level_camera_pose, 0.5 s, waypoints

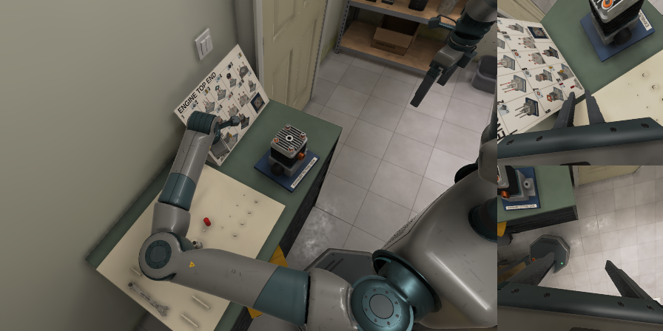R 524 661 647, 0 100 0, 79 0 62, 128. L -154 813 570, 2 93 37, 50 31 -81, 24. Base. Camera 988, -6 86 52, 100 6 0
R631665412500600500579500562128 L461703393502593537550531419024 B500500500

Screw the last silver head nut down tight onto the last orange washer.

L436713394502588547591518463024
